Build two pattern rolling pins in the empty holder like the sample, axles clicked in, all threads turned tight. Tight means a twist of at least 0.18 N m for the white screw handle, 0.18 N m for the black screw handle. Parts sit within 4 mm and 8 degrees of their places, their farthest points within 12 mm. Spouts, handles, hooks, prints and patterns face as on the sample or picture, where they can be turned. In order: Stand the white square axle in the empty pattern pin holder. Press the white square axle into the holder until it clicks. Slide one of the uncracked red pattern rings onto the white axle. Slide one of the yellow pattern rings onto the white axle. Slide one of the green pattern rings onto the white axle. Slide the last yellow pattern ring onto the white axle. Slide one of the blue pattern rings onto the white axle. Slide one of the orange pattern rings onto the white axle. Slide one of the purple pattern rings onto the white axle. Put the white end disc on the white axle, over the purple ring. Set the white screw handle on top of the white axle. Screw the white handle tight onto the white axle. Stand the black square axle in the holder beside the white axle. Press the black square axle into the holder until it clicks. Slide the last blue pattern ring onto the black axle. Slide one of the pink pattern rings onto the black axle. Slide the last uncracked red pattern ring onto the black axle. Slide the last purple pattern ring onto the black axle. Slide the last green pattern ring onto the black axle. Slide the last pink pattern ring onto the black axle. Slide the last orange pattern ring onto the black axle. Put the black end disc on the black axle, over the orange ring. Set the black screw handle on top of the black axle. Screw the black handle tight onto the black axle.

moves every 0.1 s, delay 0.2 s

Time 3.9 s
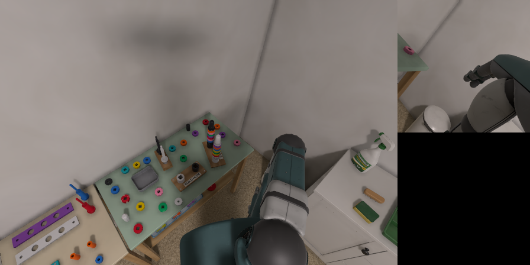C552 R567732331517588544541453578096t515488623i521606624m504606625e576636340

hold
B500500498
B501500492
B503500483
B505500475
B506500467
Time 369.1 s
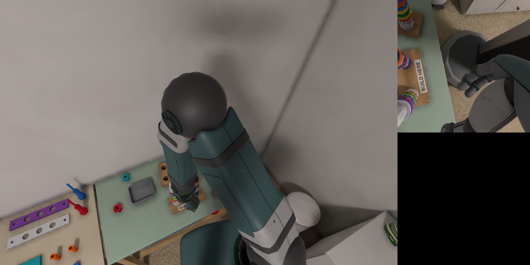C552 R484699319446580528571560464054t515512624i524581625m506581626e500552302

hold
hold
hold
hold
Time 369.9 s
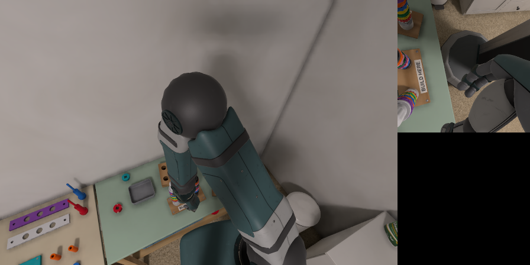C552 R484699319446580528571560464054t515512624i524581625m506581626e500552302

done
